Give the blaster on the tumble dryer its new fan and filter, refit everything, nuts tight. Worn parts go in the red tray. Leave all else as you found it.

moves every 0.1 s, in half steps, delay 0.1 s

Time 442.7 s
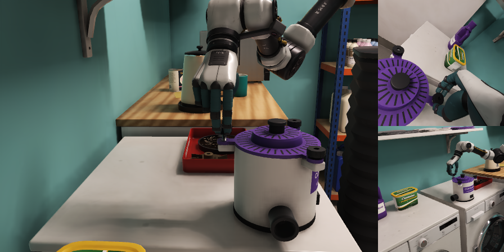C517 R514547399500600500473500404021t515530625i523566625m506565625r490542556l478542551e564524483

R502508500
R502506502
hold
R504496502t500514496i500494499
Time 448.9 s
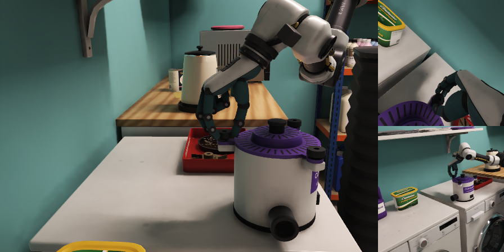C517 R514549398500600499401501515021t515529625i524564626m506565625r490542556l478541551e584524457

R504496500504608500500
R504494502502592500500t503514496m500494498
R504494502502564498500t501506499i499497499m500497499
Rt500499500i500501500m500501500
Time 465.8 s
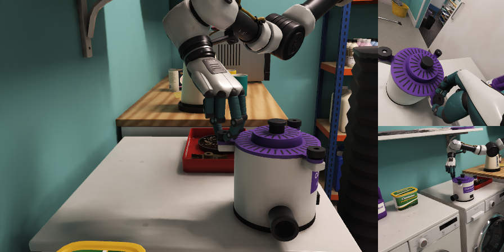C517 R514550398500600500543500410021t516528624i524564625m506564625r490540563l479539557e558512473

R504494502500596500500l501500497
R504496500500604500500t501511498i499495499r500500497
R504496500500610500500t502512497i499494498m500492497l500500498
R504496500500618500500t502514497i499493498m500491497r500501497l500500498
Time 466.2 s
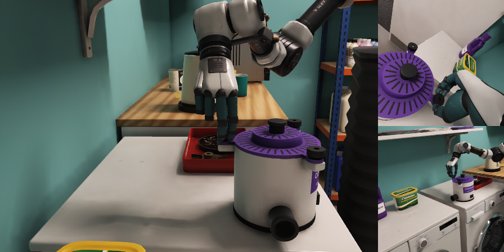C517 R514549398500600500478500402021t515528624i524564625m506565625r490540560l479539554e564524483

R504496500500622500500t502514496l500500498
R504496500500624500500r500501498l500501498
R504496502502626500500r500501498
R504496502502626500500
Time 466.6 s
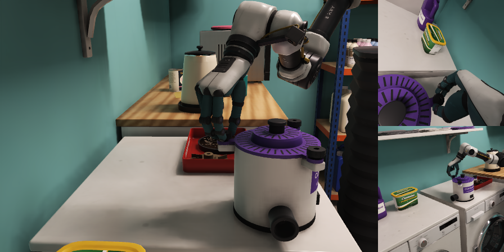C517 R514549398501600499415500448021t516529624i524564625m507565626r490541557l479540552e577530473

R504496502502628500500
R504496502502626500500r499501499l500501499
R504496502502620498500
R504496502502610498500
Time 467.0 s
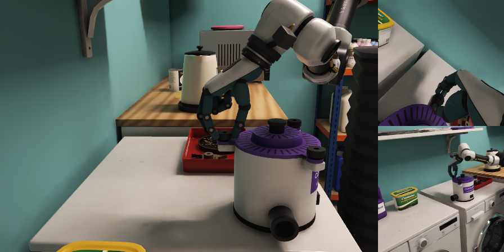C517 R514550398500600499404500527021t516529624i524564625m507565626r490542556l478541551e584523455

R504496502502598498500t501511497m499492497r500501500l500501500
R506496503502576500500t500507498i499496499m500495498
R506496503502544500500t500501500i500499500m500499500r500499500l500499500
R506496503500506500500t500499500i500502500m500502500r500499500l500499500
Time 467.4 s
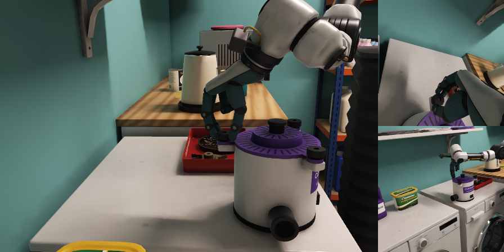C517 R514550398500600500430500571022t516528624i524564625m507565626r490543556l478542551e582508443

R506496503500466500500t500497500i500504500m500504500
R506496503500432500500t500493500i500508500m500508500r500500501l501500501
R504496502500406500500t499493500i500508500m500508500r500498503l501498503
R502496502500392500500t499496500i500505500m500504500r500499506l501499505
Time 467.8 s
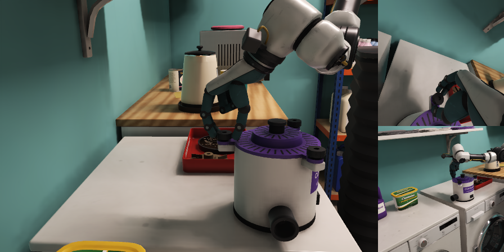C517 R514549398500600500409500542036t516522625i524572625m507573626r490541557l478540552e584519451

R502498502500382500500r500499504l500499503
R502496502500378500500
R502496500498374500500r500500502l501500502
R502494500498374500500l501500502
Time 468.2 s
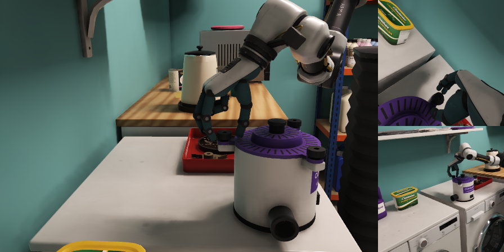C517 R514550398500600501407501464038t515520625i524574625m507573626r490540562l478539556e580530468

R502496500498374500500r500500502
R502496500498376500500r500500502l500500502
R502496500498378500500r500500502
R504494502498382500500t500505500i500495500m500494500r500500502l500500502
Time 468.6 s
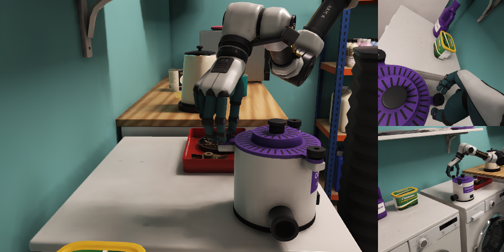C517 R514550398500600501462501407038t515520625i524574625m507573626r490540565l478539559e567526482

R502494502498388498500
R502494500498392498500t500505500i500495500m500494500
R502494500500400498500t500505500i500495500m500494500
R502494500500410500500t500504500i500495500m500494500
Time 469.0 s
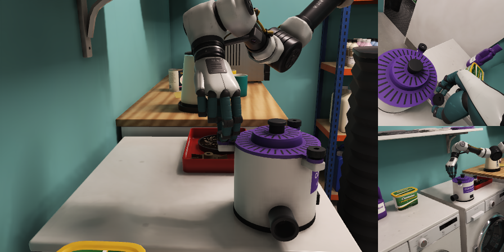C517 R514550398500600500533500405025t515526625i524567625m507566626r490540566l478539560e559515475

R504494500498434500500t500505500i500495500m500499500
R506494503498464500500t499500500i499495500m500500499
R506496503t499505498i499498499m500496498
Rt499511497i499497499m500493498r500500498l501500498
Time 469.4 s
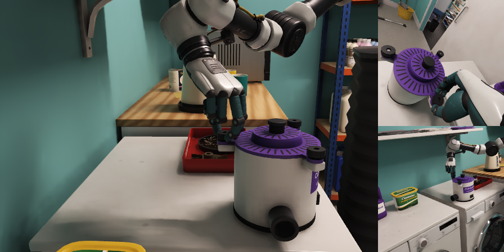C517 R514549398500600500559500419023t516526625i524563626m507565625r490540566l478539560e558507467

Rt500513497r500500497
R502496502500506500500t500512497i500497499r500500497l501501497
R502496502500530500500i499496499m499493498r500500497
R504496502500558500500r500500497l501500498
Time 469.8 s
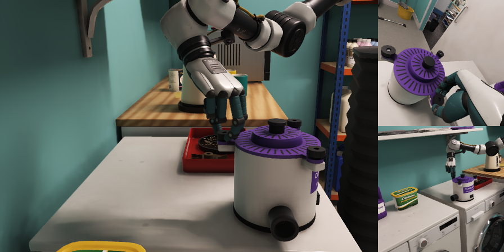C517 R514550398500600500554500416021t516528624i524564625m507564626r490540562l479540557e558509469

R504496502500584500500m499493497r500500497l500500498
R504496502500598500500t501513497r500500497l500500498
R504496500500606500500i500495498m500492497l500500498
R504496500500610500500r500501497l500501498
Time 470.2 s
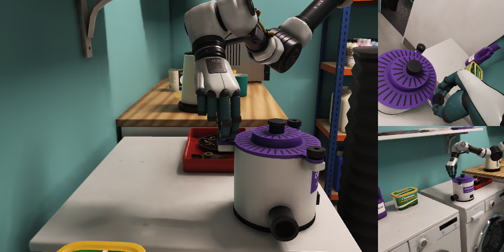C517 R514550398500600500497500400021t515528624i524564625m506565626r490540559l479540554e561521482

R504496500500614500500t501514496i499494498m500491497l500501498
R504496500500620500500l500501498
R504496500500618500500r500501499
R504496502502608500500l500501499
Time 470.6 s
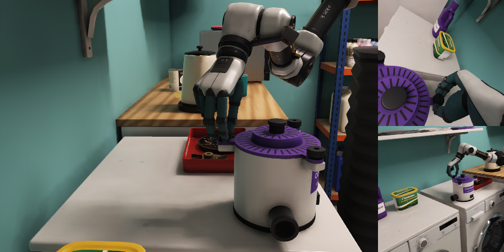C517 R514550398500600499429499430021t515529624i524564625m506565626r490541557l478541552e574530477

R504496502502584500500t501508498i499496499m500494498
R504496502502548500500t500501500i500499500m500499500l500500501
R504496502502512500500t500498500i500502500m500502500r500499500l500499501
R504496504502478498500t500496500i500504500m500503500
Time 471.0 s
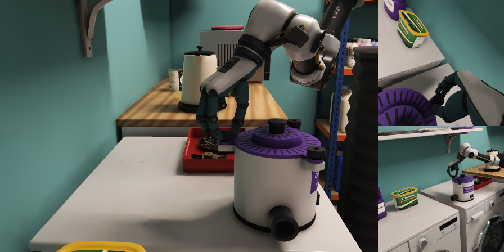C517 R514549398500600499408499461024t515527625i524565625m506566626r490542557l478542552e580530470

R502496504502448498500t500492500i500508500m500508499r500499502l500499501
R502498502500418500500t500494500i500508500m500508499l500500503
R502498500500400500500t500506500i500495500m500494499r500500509l501498507
R504498500500390500500t500507500i500495500m500495500
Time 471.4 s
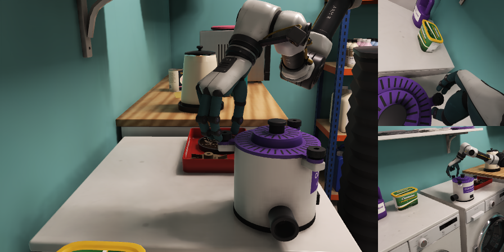C517 R514550398500600501435500424034t515523625i524571626m506572625r490540560l478540555e572529478

R502494500498396500500t500506500i500494500m500495500l501499504
R502494500498414500500t500505500i500494500m500495500
R504494500498440500500t500500499
R504494500498468498500t500502499i499498499m500499499
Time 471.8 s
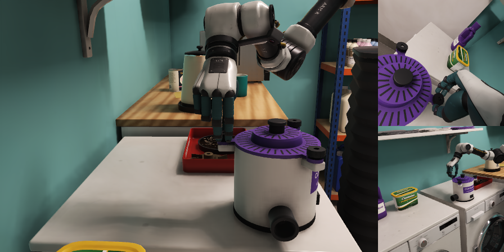C517 R514550398499600500487500401023t515527625i524565626m506565626r490541566l479539559e563523482

Rt500508498i499497499m500498499r500500499l500500499
Rt501515497i499495498m500496498r500500497l500500497
Rt501516496i499494498m500494498l501500497
Rt501516495i499492497m500493497r500500497
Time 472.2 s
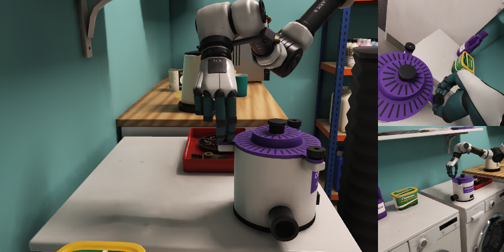C517 R514550398501600500492500400021t515529624i524565625m506566625r490541563l479539557e562522483

R504496500500504502500t502524491i498488496m499489495r500500497l501501498
R504494500500508502500t502527490i498486496m499487495l500500498
R504494500500524500500t503528490m499487495r499500497l500500498
R502494500500542500500l500500498
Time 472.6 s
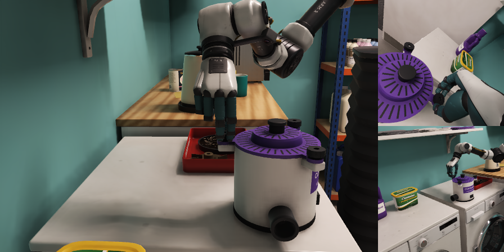C517 R514550398500600500486500401020t514530624i524564625m506565625r490541560l479539555e563523483

R502496500500556500500t504528489i498486495r500501497l500501498
R504496500500560500500
R502496500500560500500
R502496500500558500500r500501498l500501498
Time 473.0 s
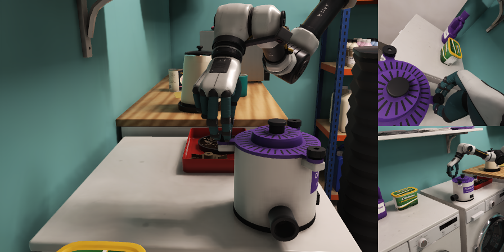C517 R514550398501600500450500413019t515530624i524564625m506565625r490541558l479540553e569527481

R504494500502558500500
R504494500502560500500
R502496500502560500500
R504496500500558502500
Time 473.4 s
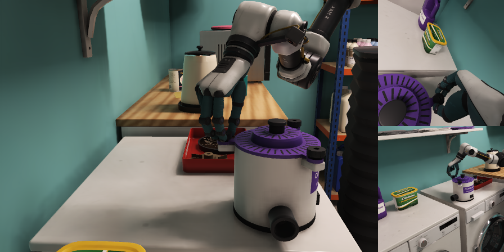C517 R514550398501600500421500439019t515530624i524564625m506565625r490542556l478541551e576530475

R504494500500558502500
R502496500500560500500
R502494500502560500500
R502494500502558500500
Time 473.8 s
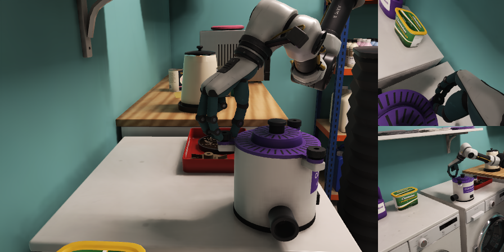C517 R514550398500600499403500474019t515530624i524564625m506565625r490542556l478541551e582529466

R502496500502558500500
R502494500500560500500
R502494500500560500500
R502494500500558500500
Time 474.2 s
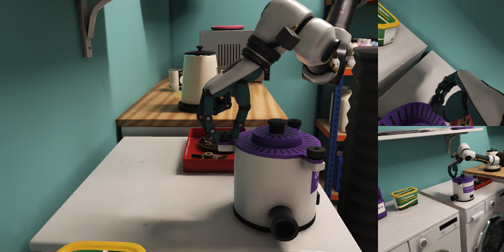C517 R514550398500600500401500512019t514530624i524564625m506565625r490542556l478541551e584525457

R502494502500558500500
R502494502500558500500
R502494502500560500500
R502494504500558500500
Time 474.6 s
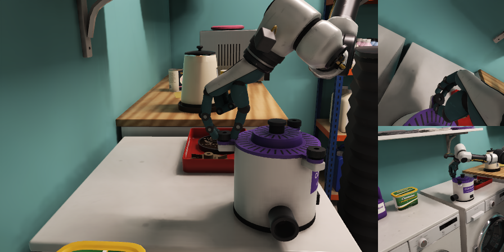C517 R514550397500600500413500549019t513530624i524563625m506566625r490542556l478541551e584517449

R504494504500542500500m500486494r499501500
hold
R504494504500506500500
Rt509527490m499485494
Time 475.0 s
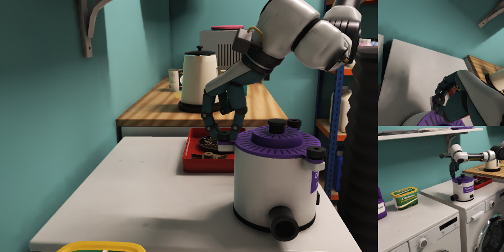C517 R514550397500600500423500564019t511530624i525562625m506566625r490543556l478541551e583511445

hold
R504496502
hold
hold
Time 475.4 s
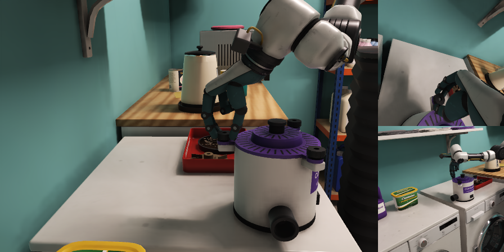C517 R514550397500600500423500564019t512530624i525562625m506566625r490543556l478541551e583511445

hold
R504494504t507520494i498491497m500489496
Rt502506499i499497499m500497499
Rt500499500i500501500m500501500
Rt500497500i500504500m500504500
Rt501495500i500505500m500505500
